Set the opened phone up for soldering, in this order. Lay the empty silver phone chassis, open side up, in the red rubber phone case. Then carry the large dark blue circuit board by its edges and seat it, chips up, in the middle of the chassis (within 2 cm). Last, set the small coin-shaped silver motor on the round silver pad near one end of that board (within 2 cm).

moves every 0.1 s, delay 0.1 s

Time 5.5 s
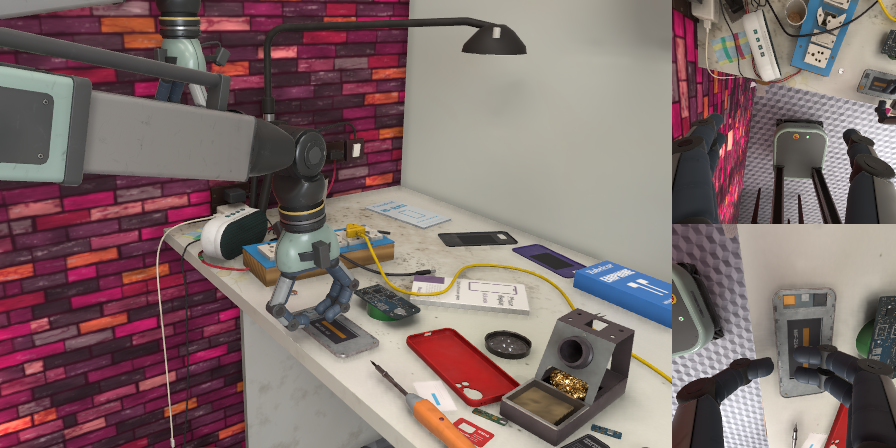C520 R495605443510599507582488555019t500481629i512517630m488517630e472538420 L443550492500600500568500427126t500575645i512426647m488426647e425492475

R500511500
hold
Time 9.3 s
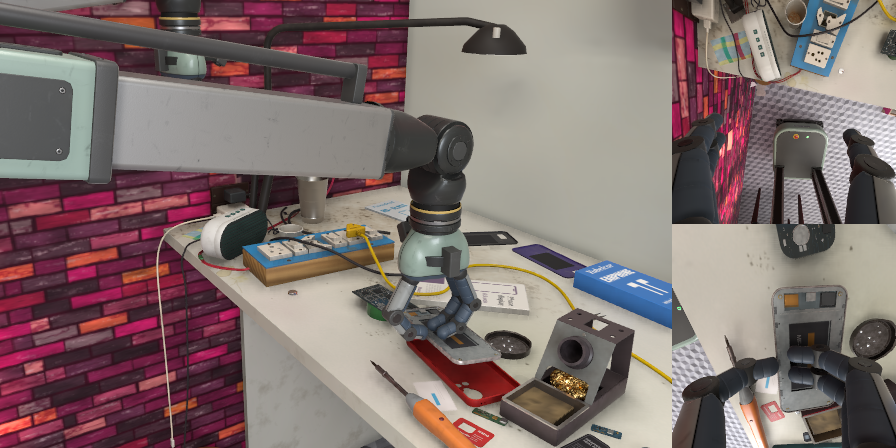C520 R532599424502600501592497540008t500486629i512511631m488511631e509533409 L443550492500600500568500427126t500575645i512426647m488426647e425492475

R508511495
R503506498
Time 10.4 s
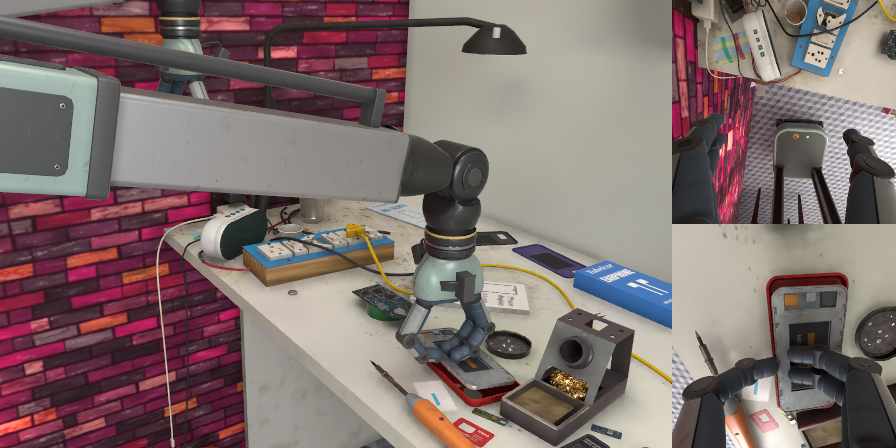C520 R535606422502600501592497538008t500486629i512511631m488511631e513539408 L443550492500600500568500427126t500575645i512426647m488426647e425492475

R500503500
hold
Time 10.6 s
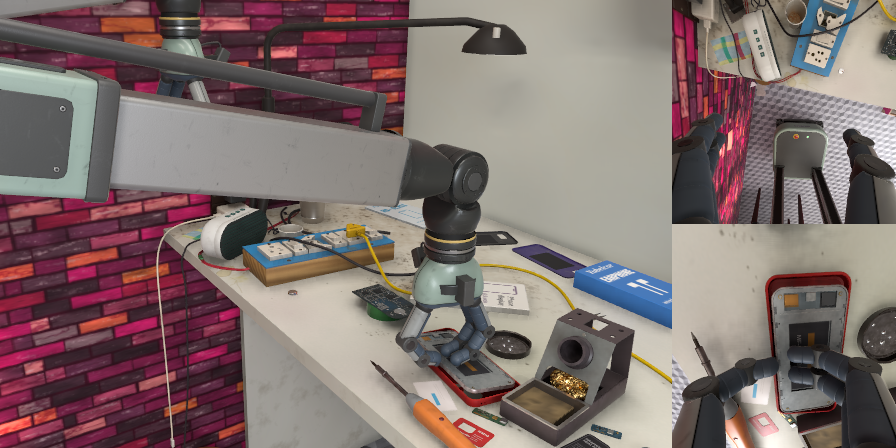C520 R535607422502600501592497538008t500486629i512511631m488511631e513540408 L443550492500600500568500427126t500575645i512426647m488426647e425492475

hold
hold
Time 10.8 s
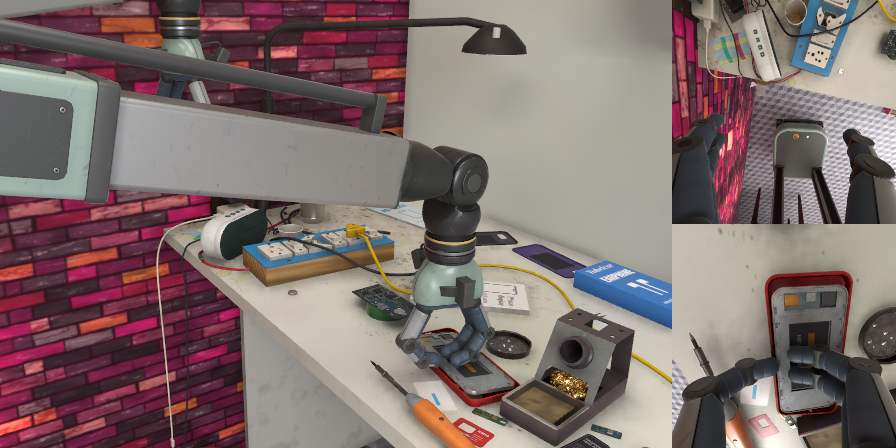C520 R535607422502600501592497538008t500486629i512511631m488511631e513540408 L443550492500600500568500427126t500575645i512426647m488426647e425492475

Rt500510494i500491494m500491494
Rt500503498i500497498m500497498
Rt500499500i500501500m500501500
Rt500497500i500503500m500503500
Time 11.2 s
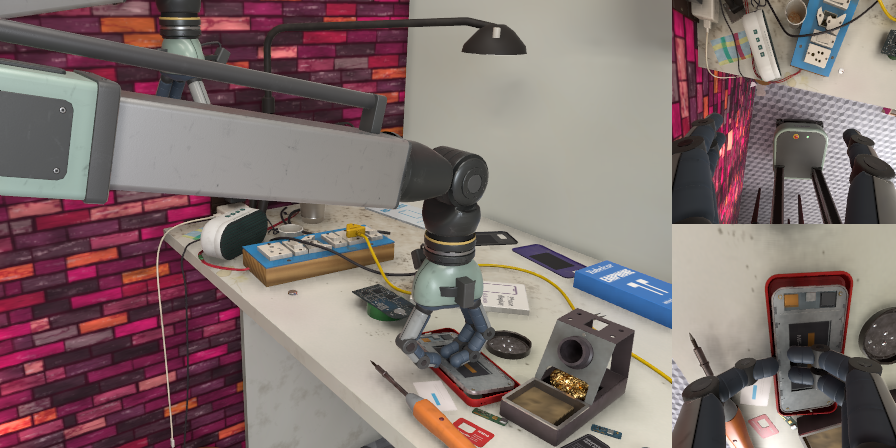C520 R535607422502600501592497538008t500486629i512511631m488511631e513540408 L443550492500600500568500427126t500575645i512426647m488426647e425492475

Rt500495500i500505500m500505500
Rt500496500
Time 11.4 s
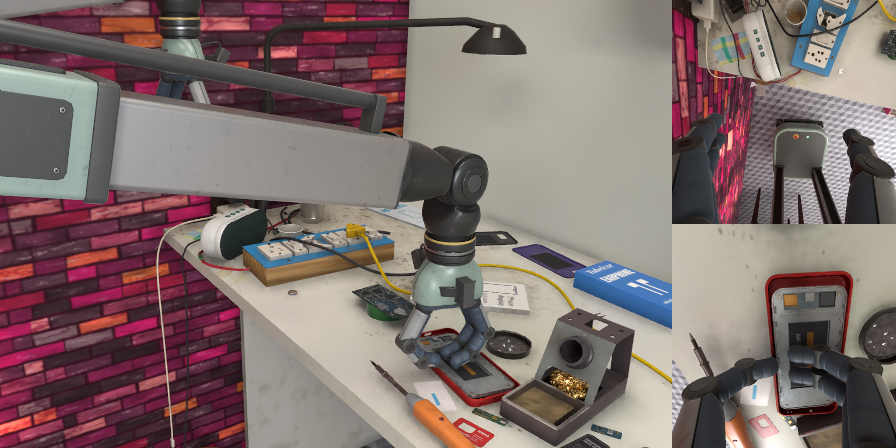C520 R535607422503600501592497538010t500485629i512512631m488512631e513540408 L443550492500600500568500427126t500575645i512426647m488426647e425492475

Rt500498500
hold
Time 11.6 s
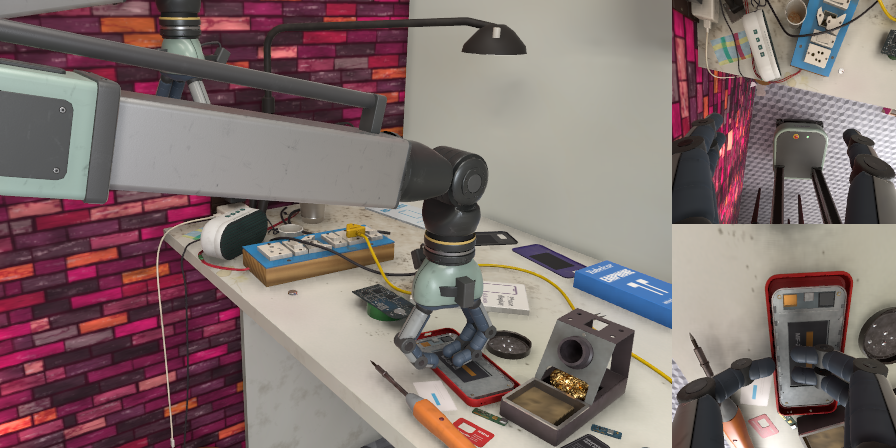C520 R535607422503600501592497538016t500482629i512515631m488515631e513540408 L443550492500600500568500427126t500575645i512426647m488426647e425492475

R500498500
R499491501t500501500
R499482502t500496500i500505499m500505499
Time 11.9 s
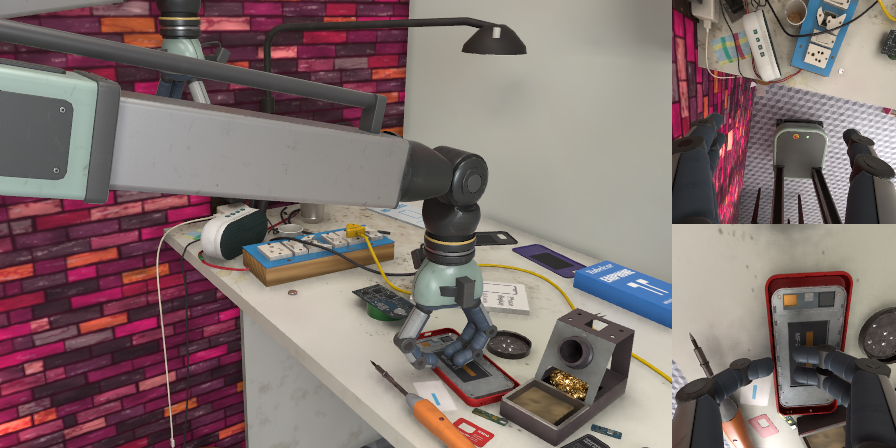C520 R535607422503600501592497538018t500482629i512516631m488516631e513540408 L443550492500600500568500427126t500575645i512426647m488426647e425492475

R497473505t500491501i500510499m500510499
R497470507i500509500m500509500
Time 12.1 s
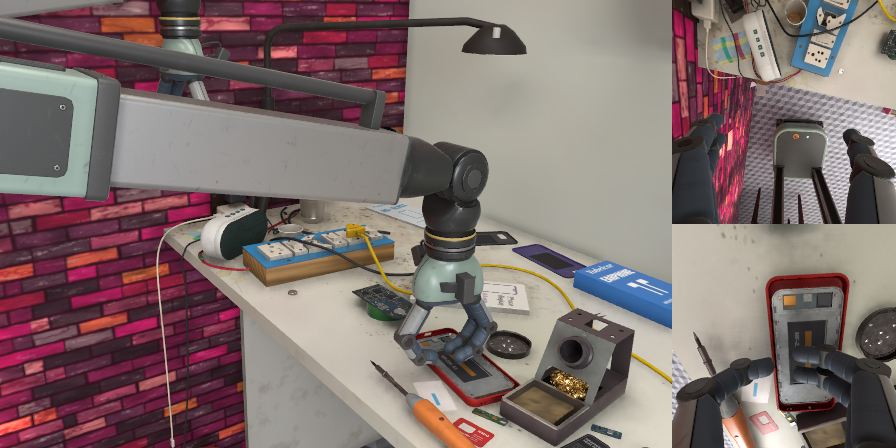C520 R535605422503600501592497538019t500481629i512517631m488517631e513539408 L443550492500600500568500427126t500575645i512426647m488426647e425492475

R497476507t500495500
hold
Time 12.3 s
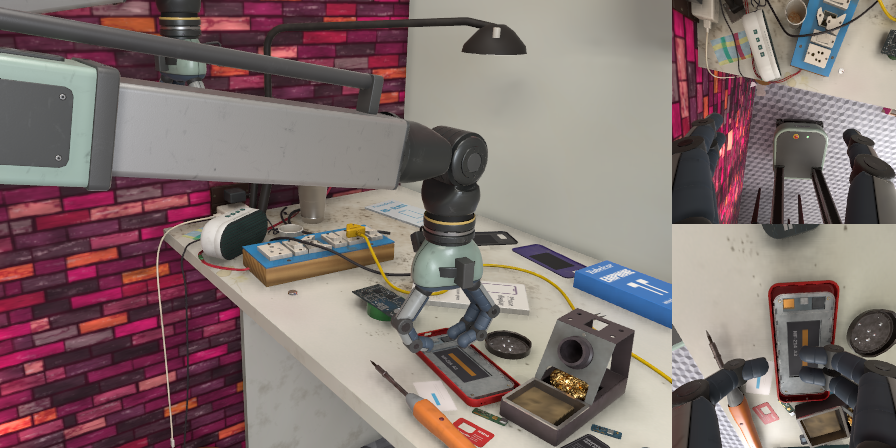C520 R535600423503600501592497538032t500475630i512524630m488524630e513535409 L443550492500600500568500427126t500575645i512426647m488426647e425492475

hold
hold
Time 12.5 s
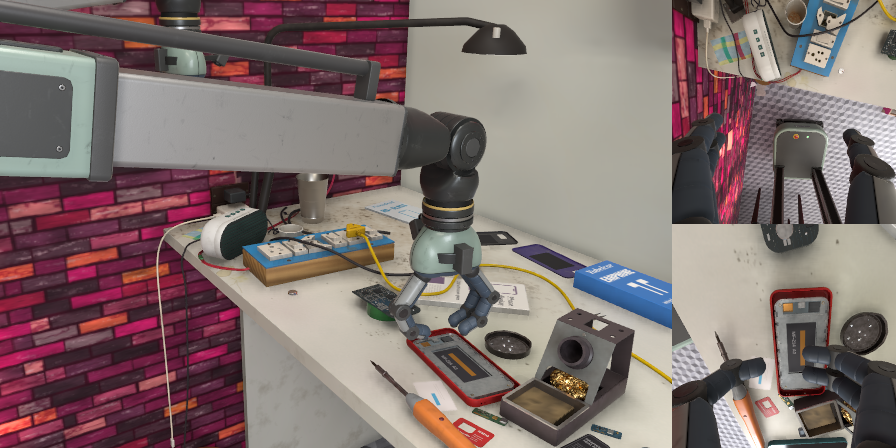C520 R534597424503600501592497538036t500473630i512526631m488526631e512532410 L443550492500600500568500427126t500575645i512426647m488426647e425492475

hold
R496497509502506499500t500495500i500505500m500505500
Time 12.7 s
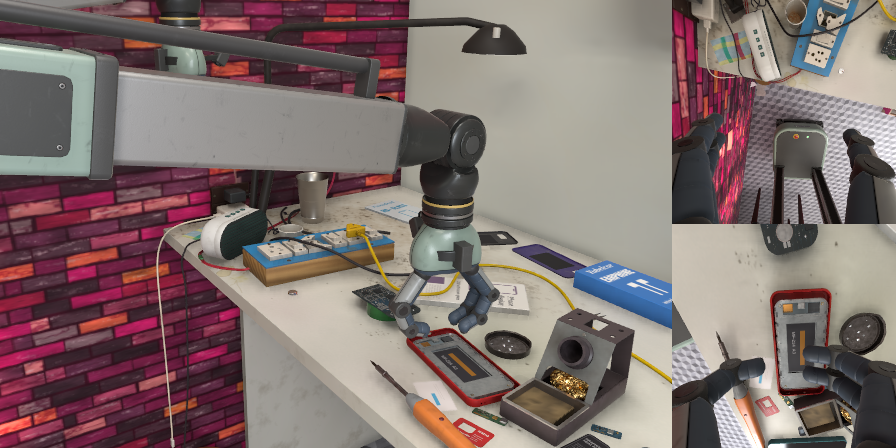C520 R534597424503600501592497538036t500473629i512526631m488526631e512532410 L443550492500600500568500427126t500575645i512426647m488426647e425492475

R493495519505512499500t500491506i500517514m500517514
R490494525507517498500t500478515i500528516m500528516
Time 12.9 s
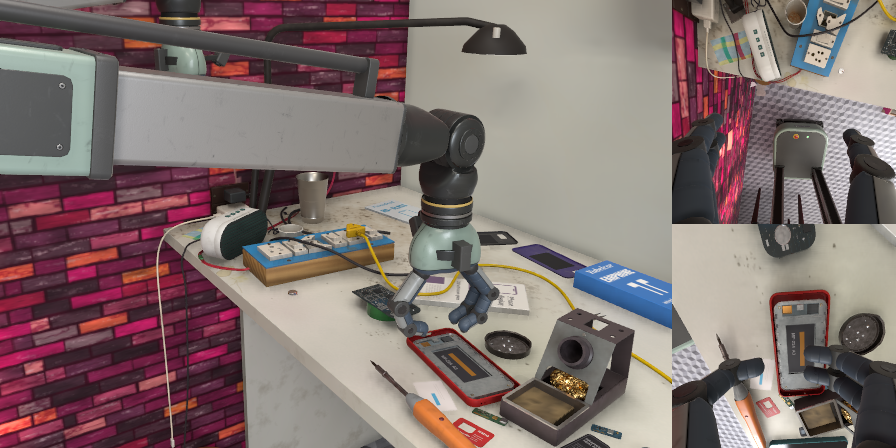C520 R534597426503600502593496535041t500471630i512529632m488529632e512532410 L443550492500600500568500427126t500575645i512426647m488426647e425492475

R490494525508520497500t500471515i500535512m500535512
R491495523509522497500t500472509i500524504m500524504
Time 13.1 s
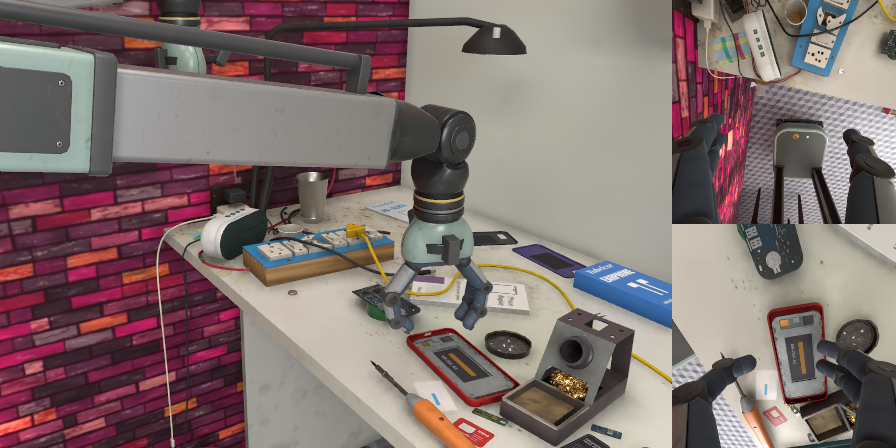C520 R532596430504600505596494526074t500457641i512549645m488549645e510531412 L443550492500600500568500427126t500575645i512426647m488426647e425492475

R491496522509523497500t500481502
R492497521510523497500t500490499
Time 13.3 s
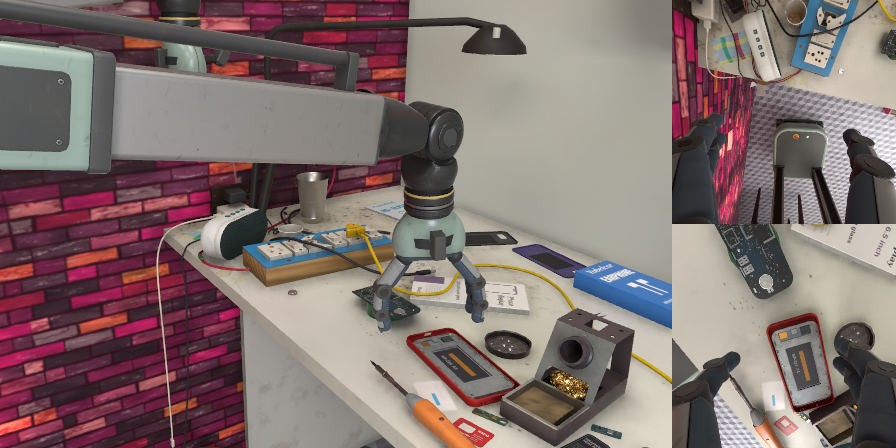C520 R531595434507599510599491513110t500438647i512565647m488565647e507531413 L443550492500600500568500427126t500575645i512426647m488426647e425492475

R492498520510523497500
R492498519510523497500
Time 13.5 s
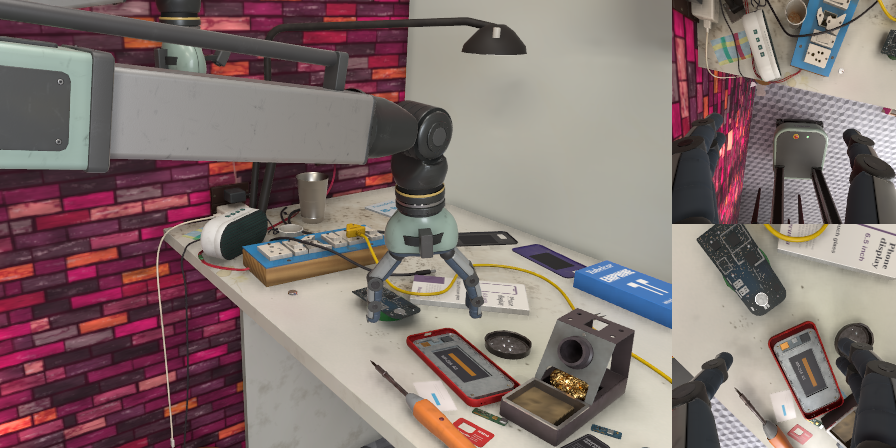C520 R530595438511598514599489499117t500433646i512567647m488567647e505531414 L443550492500600500568500427126t500575645i512426647m488426647e425492475

R492498518509523497500
R492499518509523497500
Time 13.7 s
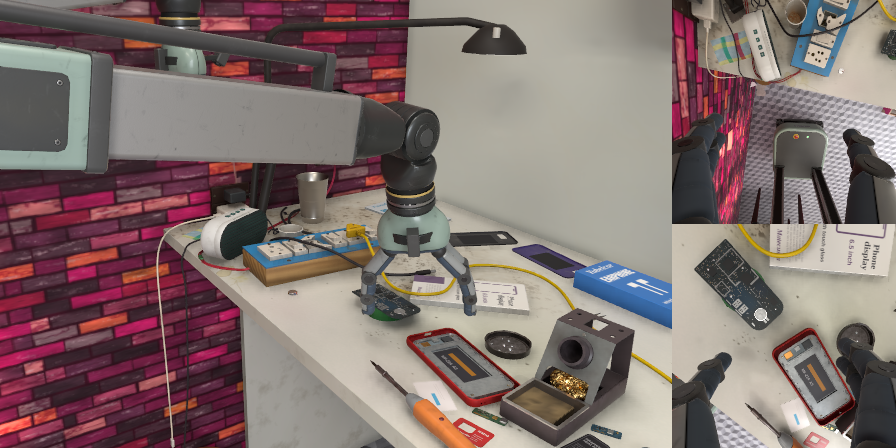C520 R529595441514597517598488486118t500432645i512567647m488567647e501531415 L443550492500600500568500427126t500575645i512426647m488426647e425492475

R492499519509523497500
R492500519510523497500
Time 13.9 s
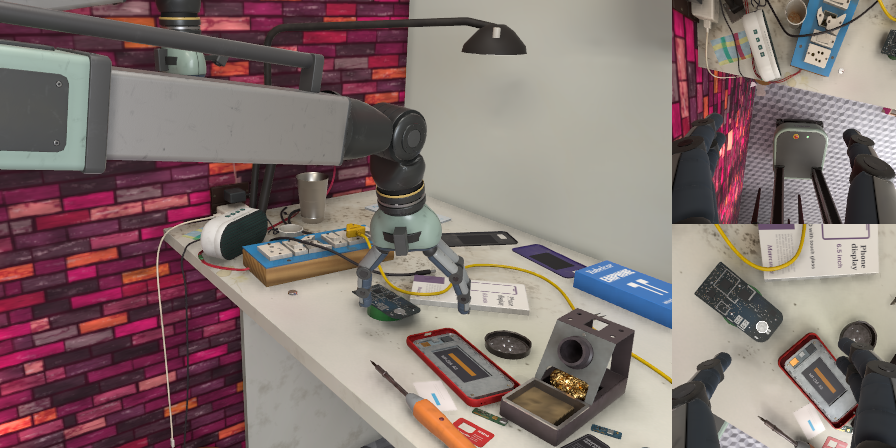C520 R528595444518596520595488472118t500432645i512567647m488567647e498531416 L443550492500600500568500427126t500575645i512426647m488426647e425492475

R492500519510523497500
R492501520510522497500
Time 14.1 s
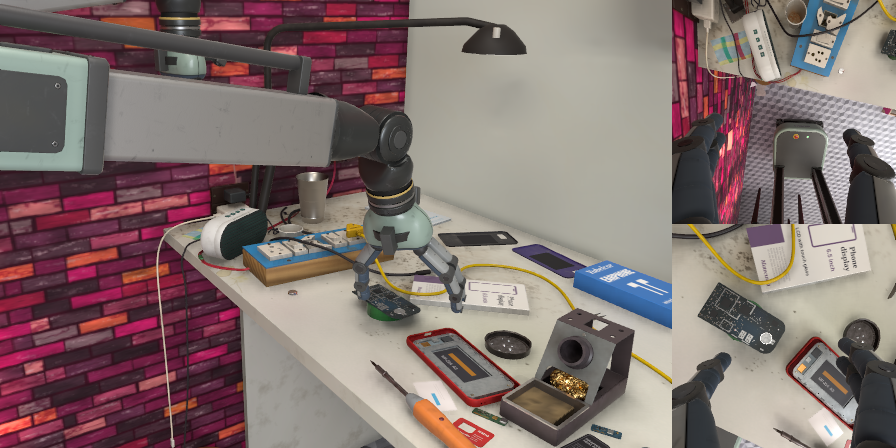C520 R527595447523595522590488459118t500432645i512567647m488567647e495532417 L443550492500600500568500427126t500575645i512426647m488426647e425492475

R492501521509522497500
R491502522509523497500
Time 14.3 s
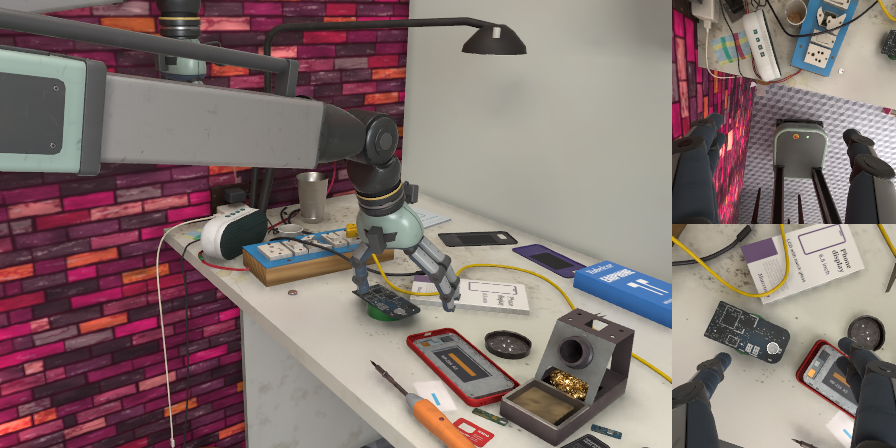C520 R525595450527593524584489447118t500432645i512567647m488567647e491533418 L443550492500600500568500427126t500575645i512426647m488426647e425492475

R490503523509523497500
R490504523509521497500
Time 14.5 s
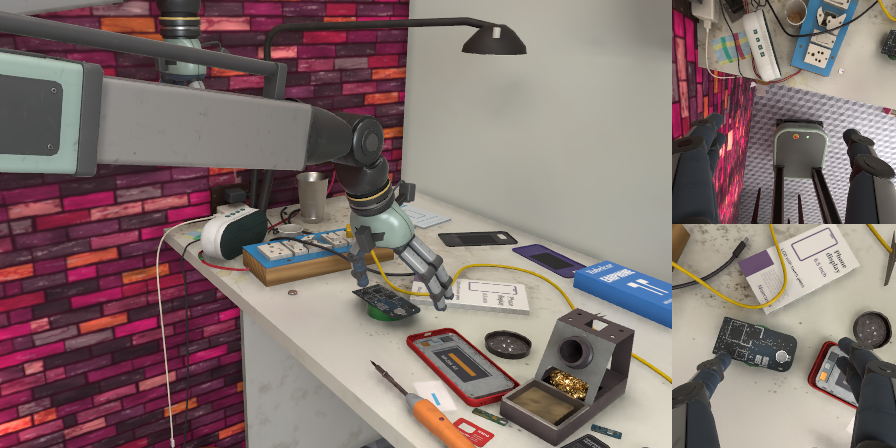C520 R524595454532591525577491436118t500432645i512567647m488567647e488534421 L443550492500600500568500427126t500575645i512426647m488426647e425492475

R491503523508518498500
R493503519506512499500
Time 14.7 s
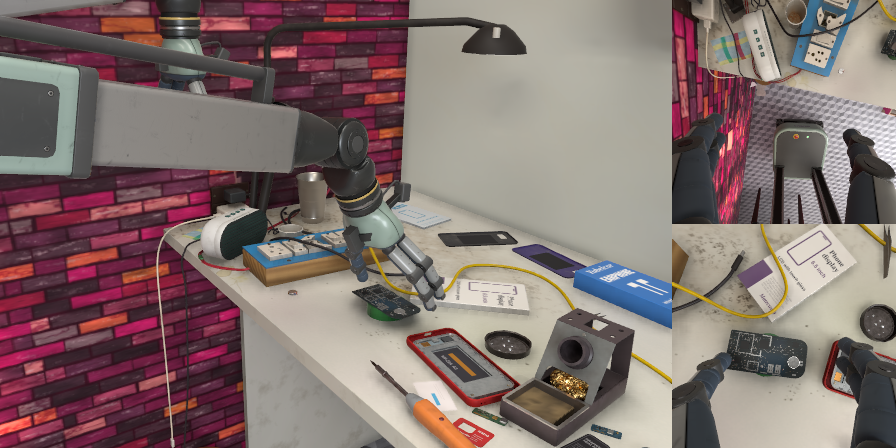C520 R523596458537590525568493427118t500432645i512567647m488567647e484536424 L443550492500600500568500427126t500575645i512426647m488426647e425492475

R495502513503507499500
hold
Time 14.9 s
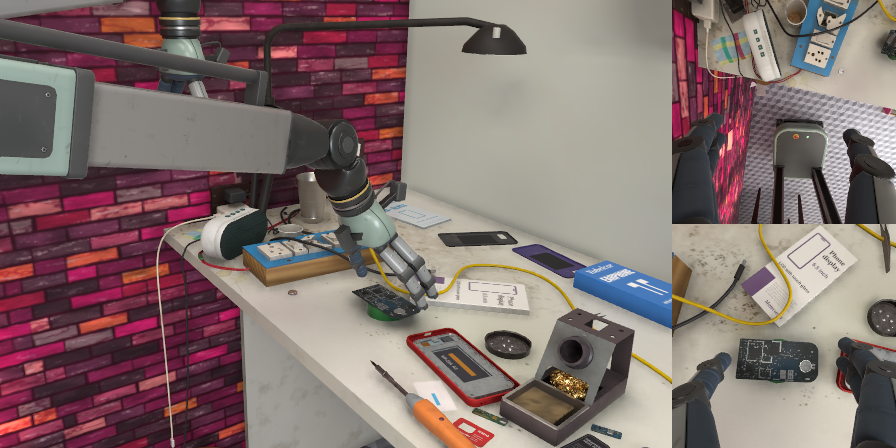C520 R522597461539588526563495422118t500432645i512567647m488567647e482537427 L443550492500600500568500427126t500575645i512426647m488426647e425492475

hold
R500499501
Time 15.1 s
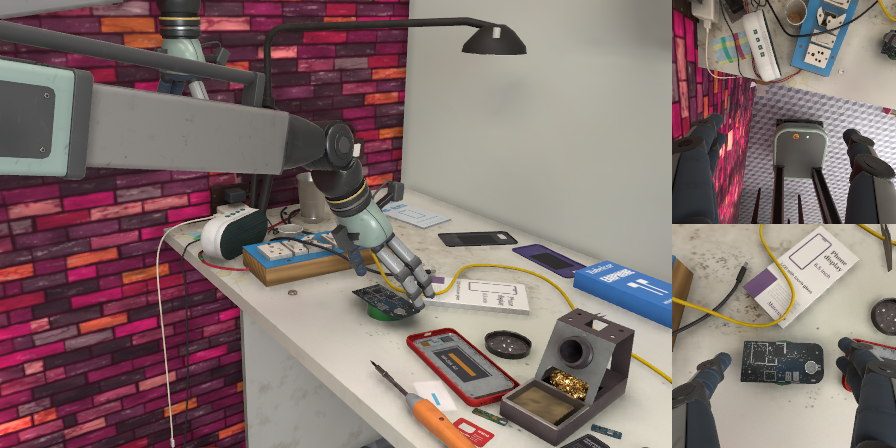C520 R521597462540588525562495421118t500432645i512567647m488567647e481538428 L443550492500600500568500427126t500575645i512426647m488426647e425492475

R500499500
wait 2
R500506500
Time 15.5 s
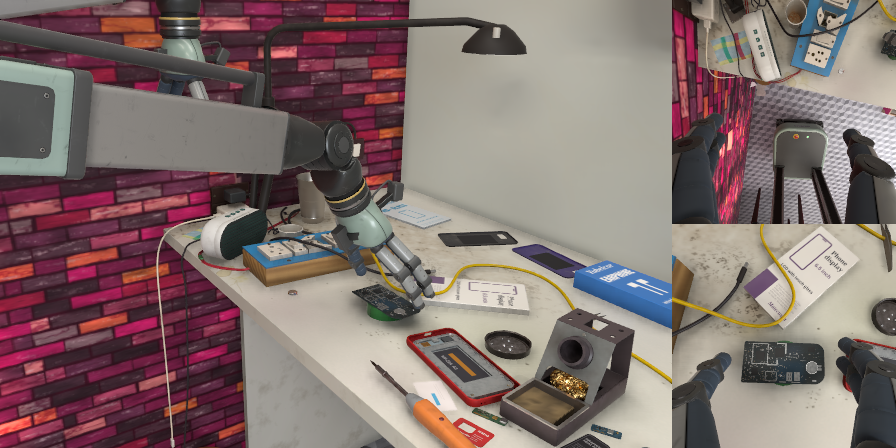C520 R521597462540588525562495421118t500432645i512567647m488567647e481538429 L443550492500600500568500427126t500575645i512426647m488426647e425492475

R500513500
R500517499
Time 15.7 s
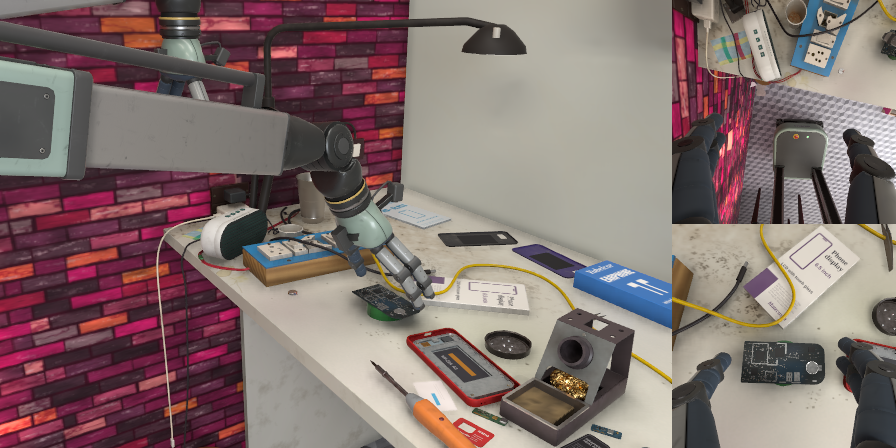C520 R521598462540588525562495421118t500432645i512567647m488567647e481538429 L443550492500600500568500427126t500575645i512426647m488426647e425492475

R500516499
R500510499
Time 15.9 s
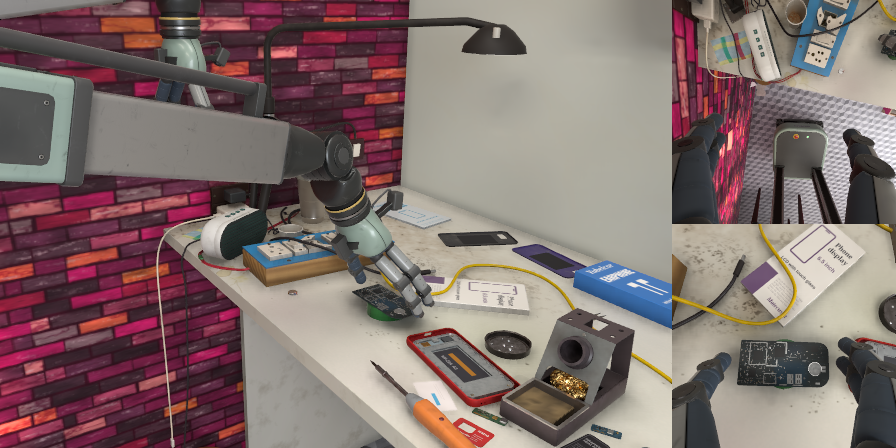C520 R521601462540588525562495421118t500432645i512567647m488567647e481541429 L443550492500600500568500427126t500575645i512426647m488426647e425492475

hold
R500501500
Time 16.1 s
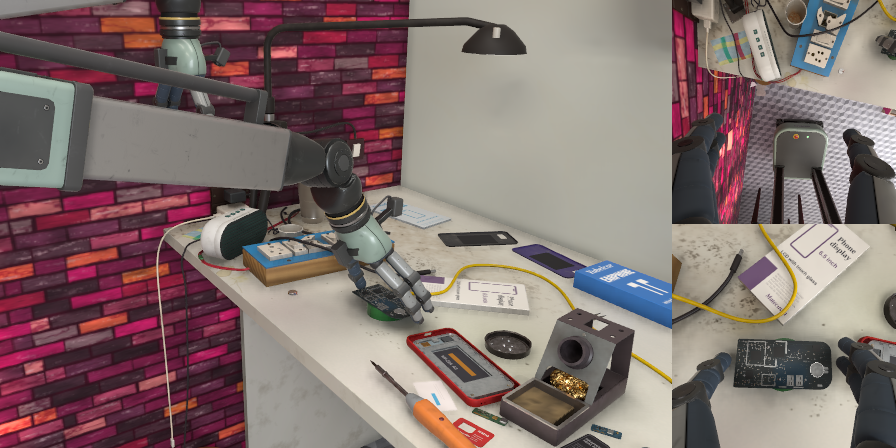C520 R521603462540588525562495421118t500432645i512567647m488567647e481542429 L443550492500600500568500427126t500575645i512426647m488426647e425492475

Rt500507501i500496500m500496500
Rt500507501
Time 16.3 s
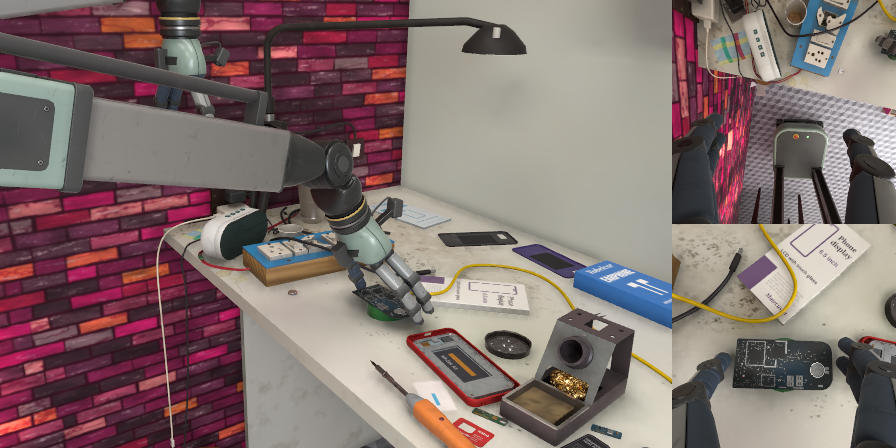C520 R521603462540588525562495421118t500432645i512567647m488567647e481543429 L443550492500600500568500427126t500575645i512426647m488426647e425492475

Rt500505500i500496500m500496500
Ri500496500m500496500
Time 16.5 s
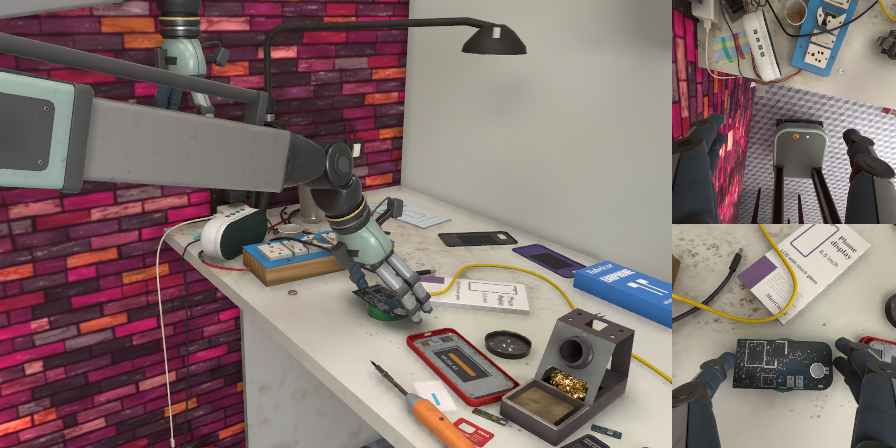C520 R521603462540588525562495421109t500438646i512563647m488563647e481543429 L443550492500600500568500427126t500575645i512426647m488426647e425492475

Rt500497500i500501500m500501500
Rt500500501i500499500m500499500
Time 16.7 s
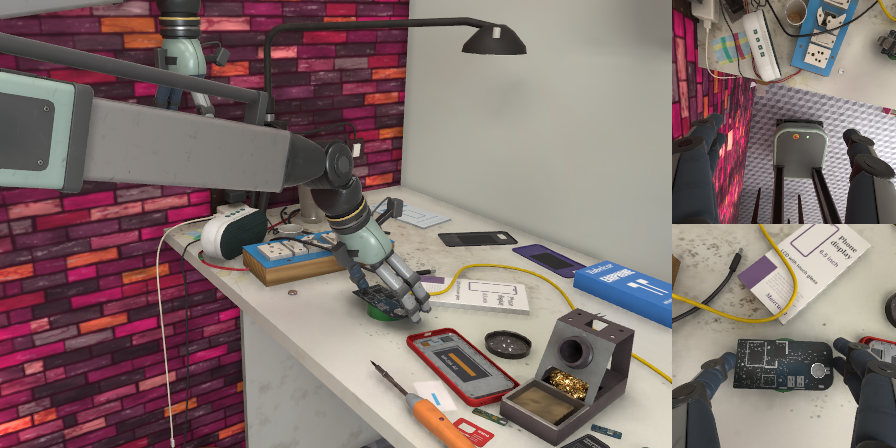C520 R521603462540588525562495421106t500438646i512561647m488561647e481543429 L443550492500600500568500427126t500575645i512426647m488426647e425492475

Ri500499500m500498500
Rt500502500i500498500
hold
Rt500502500
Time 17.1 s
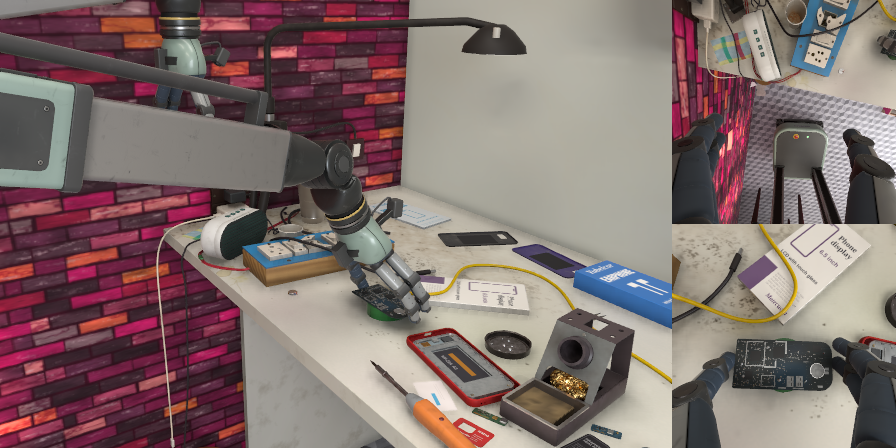C520 R521603462540588525562495421106t500438646i512561647m488561647e481543429 L443550492500600500568500427126t500575645i512426647m488426647e425492475

hold
Rt500502500i500499500
Rm500498500
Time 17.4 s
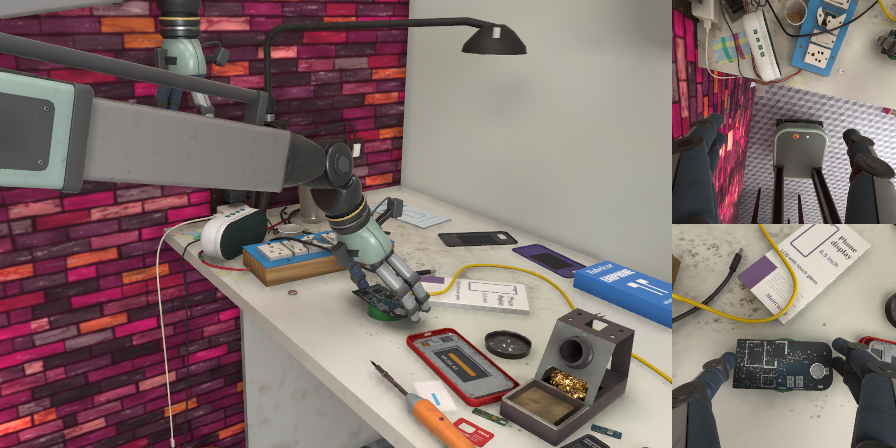C520 R521603462540588525562495421105t500438646i512560647m488561647e481543429 L443550492500600500568500427126t500575645i512426647m488426647e425492475

R500497500t500502500
R500494500i500499500m500497500
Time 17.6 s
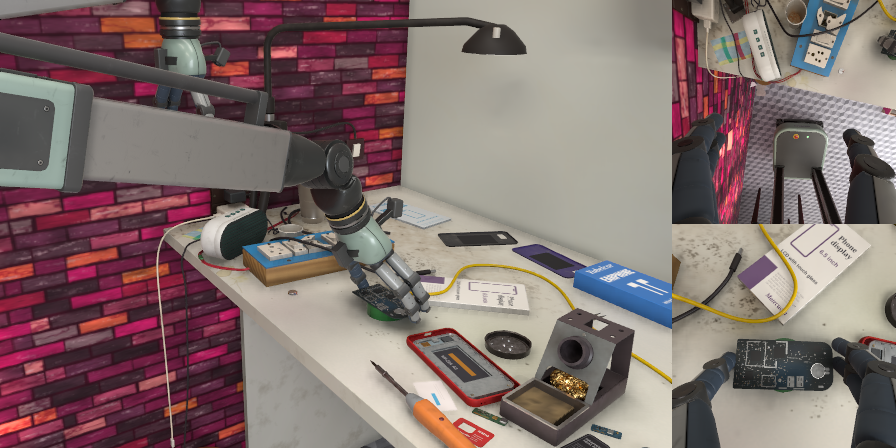C520 R521603462540588525562495421105t500439646i512560647m488561647e481543429 L443550492500600500568500427126t500575645i512426647m488426647e425492475

R500489499t500502500
R501483498i500499500
